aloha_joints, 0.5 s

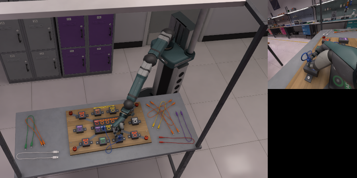R joints -30 83 45 -8 62, 775 448 62, 22 73 -65, 96 -26 3, 4, tips 15 33 124, 16 59 125, 6 45 63. Torso joints 744. Base. Camera 1409 1263 1846, -42 -48 -77, -83 55 10
[-0.516, 1.451, 0.783, -0.136, 1.076, 0.04, 0.015, 0.033, 0.124, 0.016, 0.059, 0.125, 0.006, 0.045, 0.063, 0.744, 0.000, 0.000, 0.000]

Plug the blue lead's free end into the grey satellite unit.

[-0.515, 1.483, 0.812, -0.298, 1.187, 0.00, 0.015, 0.058, 0.115, 0.020, 0.037, 0.115, 0.006, 0.045, 0.063, 0.743, 0.000, 0.000, 0.000]
